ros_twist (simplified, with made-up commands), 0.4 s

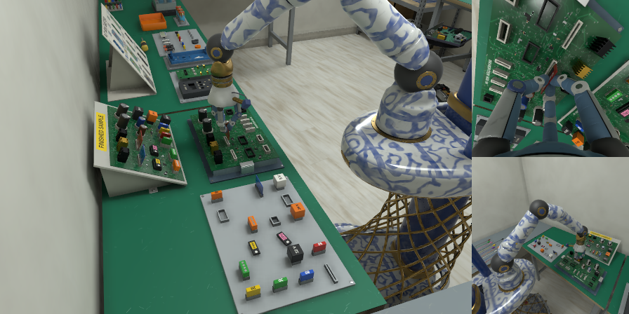R 548 -134 84, -2 0 -100, 99 16 -2, 0, tips 0 -10 147, 6 3 146, -7 3 146. Base. Camera 632 792 697, -10 -78 -62, -99 14 -2

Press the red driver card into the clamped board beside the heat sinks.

twist: {linear: {x: -0.001, y: 0.003, z: -0.026}, angular: {x: 0.00, y: -0.02, z: 0.00}}
gripper: {position: 0.000}
thumb: {thumb_x: 0.000, thumb_y: 0.000, thumb_z: 0.000}
index: {index_x: 0.000, index_y: 0.000, index_z: 0.000}
middle: {middle_x: 0.000, middle_y: 0.000, middle_z: 0.000}
cmd_vel: {linear: {x: 0.000, y: 0.000}, angular: {z: 0.000}}
